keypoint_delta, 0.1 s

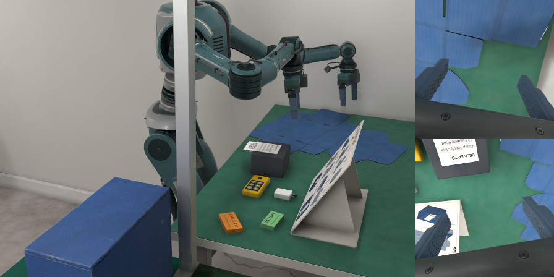R 289 544 1546, 14 99 -3, 23 -1 97, 100. L 587 652 1969, 11 99 -8, 63 -1 78, 97. Base. Camera 753, 0 39 92, 100 0 0

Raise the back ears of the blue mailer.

R522537541494500537500500451 L500500501474500469526500531
